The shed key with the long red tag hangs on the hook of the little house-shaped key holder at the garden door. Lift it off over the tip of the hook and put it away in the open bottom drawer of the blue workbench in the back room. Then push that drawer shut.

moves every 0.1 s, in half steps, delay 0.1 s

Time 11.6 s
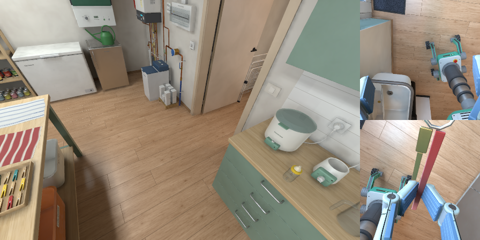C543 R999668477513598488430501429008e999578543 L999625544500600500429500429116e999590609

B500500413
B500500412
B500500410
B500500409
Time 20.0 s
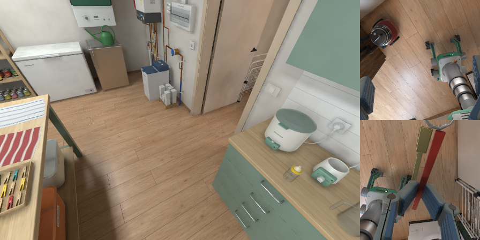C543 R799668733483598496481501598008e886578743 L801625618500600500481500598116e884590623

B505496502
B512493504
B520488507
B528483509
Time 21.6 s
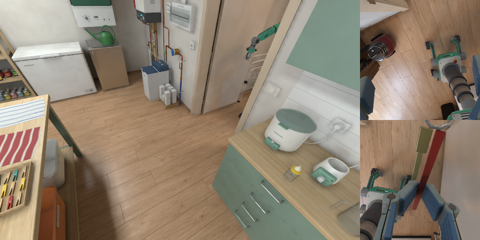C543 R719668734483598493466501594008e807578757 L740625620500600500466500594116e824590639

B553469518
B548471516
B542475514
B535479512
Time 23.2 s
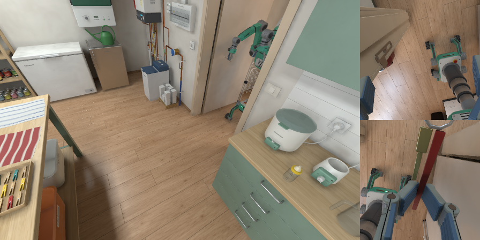C543 R655667718484598491456501590008e736578751 L688624608500600500456500590116e766590635

B570489513
B571488514
B571488513
B570488512
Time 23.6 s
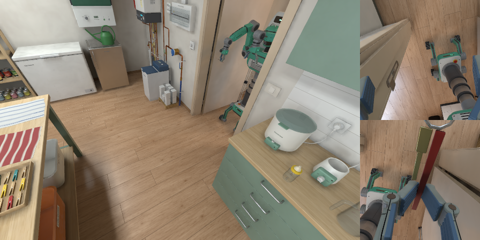C543 R631668706485598491453501588008e714578743 L667625596500600500453500588116e748590628

B566489512
B560490512
B553491510
B546492508
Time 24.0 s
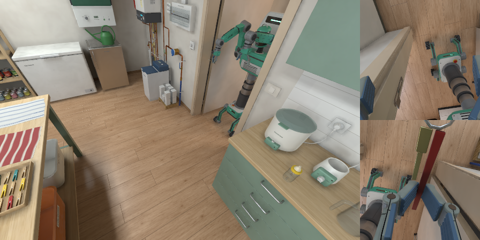C543 R606668693485598491450501587008e688578732 L645625585500600500450500587116e725590619

B537494506
B526496505
B515497503
B507499501
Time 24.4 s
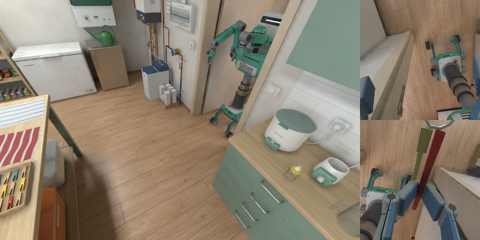C543 R592668686485598490449501586008e672578726 L634625578500600500449500586116e712590613

B506500500
B512500500
B521499500
B529499500
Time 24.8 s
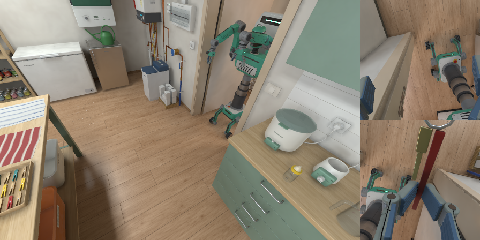C543 R590667684484598490448501586008e669578724 L632624576500600500449500586116e708590611

B537500500
B544500500
B551500500
B556499500
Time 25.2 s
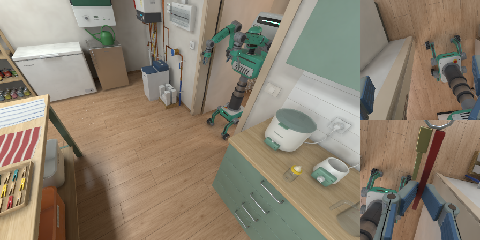C543 R576667676485598490449501586008e656578716 L618624568500600500449500586116e696590603

B562499500
B566499500
B571500500
B573500500
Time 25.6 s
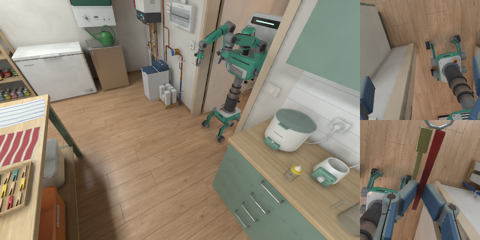C543 R554668663485598490448501586008e635578704 L596625555500600500449500586116e674590591

B575500500
B576499500
B576499500
B576499500
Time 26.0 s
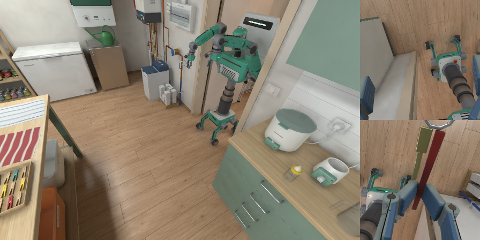C543 R527668647485598490448501586008e609578689 L569625539500600500449500586116e649590576

B575499499
B572499499
B568500500
B564500500
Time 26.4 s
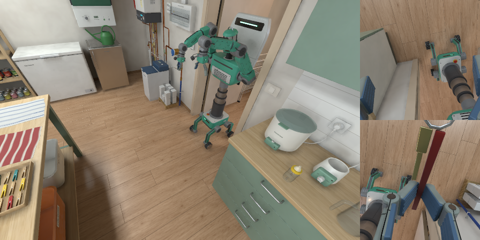C543 R498668630485598490449501586008e577578670 L540625523500600500449500586116e616590557

B560500500
B554499500
B548499500
B541499500
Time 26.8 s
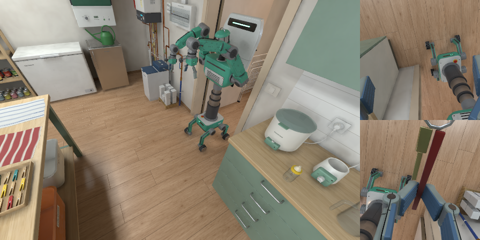C543 R479668619485598490449501586008e557578659 L520625511500600500449500586116e597590546

B534500500
B526500500
B518500500
B509500500
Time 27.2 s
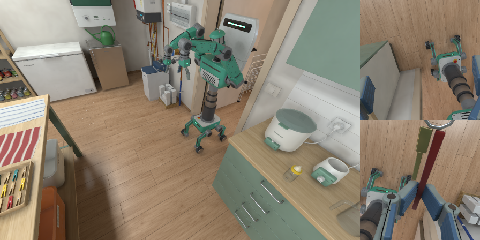C543 R469668613485598490449501586008e547578653 L510625505500600500449500586116e587590540

B504500499
B506499497
B513499494
B521498491
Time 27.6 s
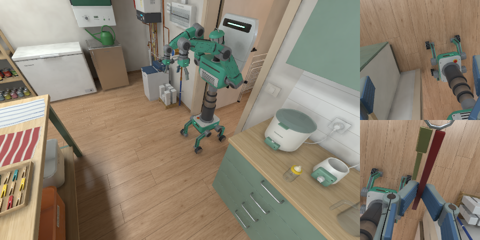C543 R468667613484598490449500586008e546578652 L509624505500600500449500586116e585590539

B529498488
B536497484
B542496481
B548495478
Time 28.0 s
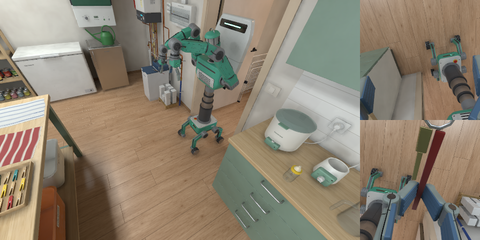C543 R455667613484598491452500588008e537578649 L492625503500600500453500588116e572590535

B554494476
B560494474
B564494472
B568493470
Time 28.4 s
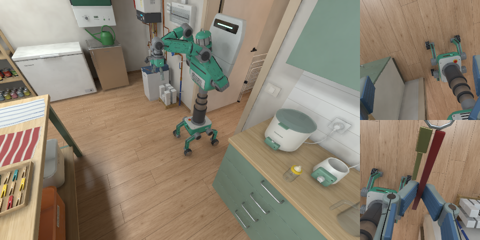C543 R431667614484598492460501591008e513578644 L459625502500600500460500592116e538590527

B571492468
B574492467
B575492466
B576492466
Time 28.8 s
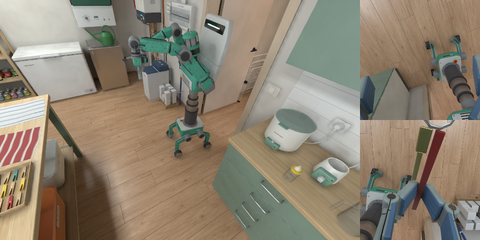C543 R407667618483598494467501594008e494578641 L426625504500600500467500595116e511590523

B577492466
B577492466
B575492466
B573492467
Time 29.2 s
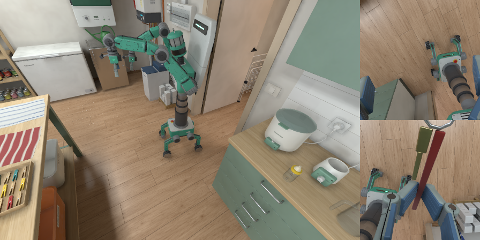C543 R378667625483598495476501597008e467578639 L386625509500600500477500597116e473590520

B570492469
B568492470
B563493472
B559494474
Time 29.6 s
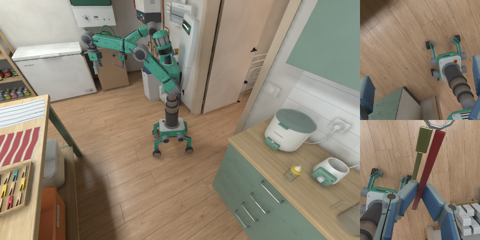C543 R349668635482598497486501599008e437578641 L346625519500600500486500599116e429590521

B553495476
B547496478
B541496481
B535497485
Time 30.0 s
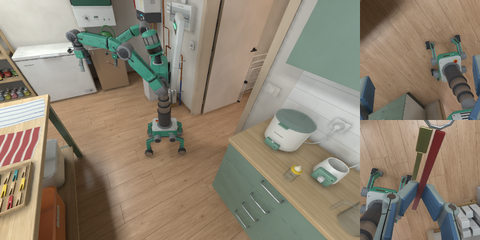C543 R334668642482598498492501600008e423578642 L324625527500600500492500600116e410590523

B528498488
B520498491
B513499494
hold
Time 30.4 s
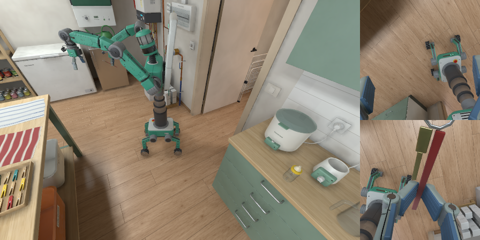C543 R324668646482598498495501600008e412578644 L310625532500600500495500600116e394590526

hold
hold
hold
hold
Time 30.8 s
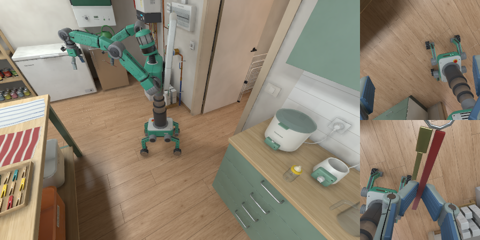C543 R325667646482598499495501600008e412578644 L310624531500600500496500600116e393590526

hold
hold
hold
B502500499
B507499497
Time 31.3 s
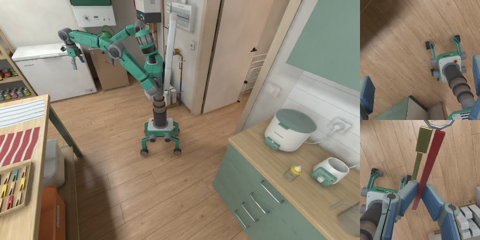C543 R324667646482598499495501600008e412578644 L310625531500600500496500600116e393590526

B514499493
B522498488
B530497484
B537495481
